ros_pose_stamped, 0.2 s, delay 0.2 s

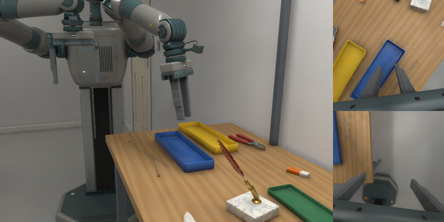R 573 -51 250, 0 0 -100, 0 -100 0, 128. L 767 291 158, 10 14 -99, 77 -63 -1, 37. Camera 1637 79 383, -96 17 -23, 18 98 0
right_pose: {position: {x: 0.5731, y: -0.0510, z: 0.2497}, orientation: {x: 1.000, y: 0.000, z: -0.001, w: 0.000}}
right_gripper: {position: 0.1280}
left_pose: {position: {x: 0.7668, y: 0.2906, z: 0.1579}, orientation: {x: -0.900, y: -0.426, z: -0.076, w: 0.041}}
left_gripper: {position: 0.0369}

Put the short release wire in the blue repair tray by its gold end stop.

right_pose: {position: {x: 0.5732, y: -0.0507, z: 0.2496}, orientation: {x: 1.000, y: 0.000, z: 0.000, w: 0.000}}
left_pose: {position: {x: 0.8078, y: 0.2533, z: 0.1360}, orientation: {x: -0.960, y: -0.262, z: -0.096, w: 0.026}}
left_gripper: {position: 0.0269}
